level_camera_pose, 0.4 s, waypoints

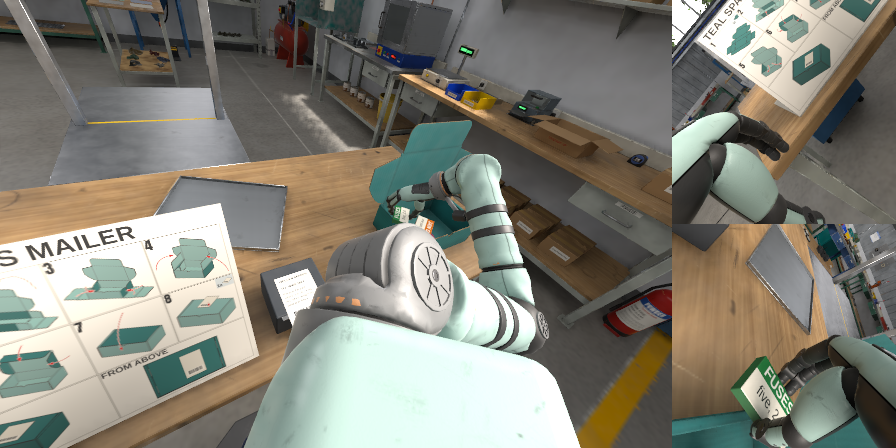R 242 407 492, 6 97 22, -96 0 29, 35, tips 13 14 105, 17 62 105, 3 62 105. L -391 449 -246, -6 98 20, 27 21 -94, 62, tips 12 -2 104, 17 -76 105, 4 -77 106. Base. Head -76 42. Camera 1335, 11 69 72, 99 -16 0
R560602373506597522404500529035t500500500i500500500m500500500 L402612188494598520527521406062t500500500i500500500m500500500 B500500500 E500500

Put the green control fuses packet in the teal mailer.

R580603381511596526408500539020t501515498i500491498m500495499 L402612188494598520527521406061i500501500
